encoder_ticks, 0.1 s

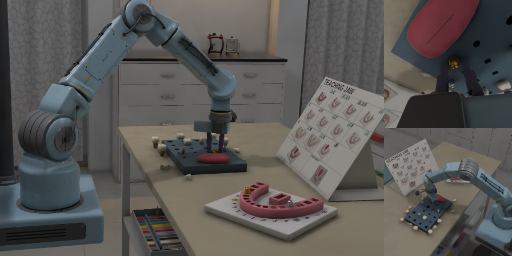R joints -39 42 -30 98 12 56 102, 565 177 50, 0 0 -100, -87 50 0, 24. Torso joints 522. Base. Camera 41 -1372 494, 26 94 -23, 96 -26 3
1600,2524,1705,3158,2186,2684,3210,24,522,0,0,2048

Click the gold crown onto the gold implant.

1603,2532,1709,3162,2196,2671,3208,24,522,0,0,2048
